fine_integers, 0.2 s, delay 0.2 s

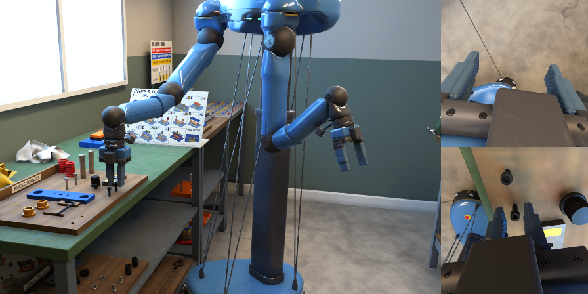R 641 41 901, 0 0 -100, 65 -76 0, 26. L 50 554 998, -4 39 -92, 100 9 0, 94. Base. Camera 1171 1347 1376, -58 -78 -24, -81 59 2
64069,4090,90073,29470,10855,45,2642,4960,55389,99777,-19028,-20721,-3895,9400,0,0,0

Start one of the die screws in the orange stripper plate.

64087,4101,90082,29469,10855,57,340,4970,55393,99773,-19025,-20719,-3900,9400,-11,-10,-1
